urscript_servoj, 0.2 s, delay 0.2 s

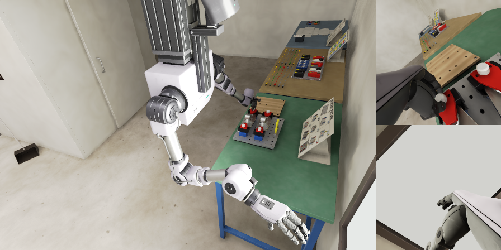R joints 0 0 120 -14 -52 5, 535 -312 404, 51 -19 -84, 85 -7 53, 96, tips 15 -12 123, 26 105 124, 5 106 125, -16 106 122, -40 102 103. L joints -22 46 42 14 -26 92, 105 803 97, -1 0 -100, 0 -100 0, 15, tips 14 -30 124, 22 -60 125, 5 -59 124, -12 -43 56, -28 -41 51. Torso joints 768. Base. Camera 518 -744 1152, -47 65 -60, 86 49 -13
servoj([-0.0012, -0.0001, 2.0945, -0.2477, -0.9055, 0.0950]) # right
rq_move(0) # right
set_thumb([0.015, -0.012, 0.123]) # right
set_index([0.026, 0.105, 0.124]) # right
set_middle([0.005, 0.106, 0.125]) # right
set_ring([-0.016, 0.106, 0.122]) # right
set_little([-0.040, 0.102, 0.103]) # right
servoj([-0.3782, 0.7977, 0.7416, 0.2495, -0.4572, 1.6102]) # left
rq_move(215) # left
set_thumb([0.014, -0.030, 0.124]) # left
set_index([0.022, -0.060, 0.125]) # left
set_middle([0.005, -0.059, 0.124]) # left
set_ring([-0.012, -0.043, 0.056]) # left
set_little([-0.028, -0.041, 0.051]) # left
set_torso([0.768])
set_base([0.000, 0.000, 0.0000])

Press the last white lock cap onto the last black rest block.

servoj([0.0003, 0.0011, 2.0962, -0.2468, -0.9082, 0.0944]) # right
servoj([-0.4145, 0.8075, 0.7865, 0.2461, -0.4716, 1.6455]) # left
rq_move(254) # left
set_thumb([0.018, -0.060, 0.111]) # left
set_index([0.020, -0.047, 0.119]) # left
set_middle([0.005, -0.046, 0.118]) # left
set_base([0.000, 0.000, -0.0002])
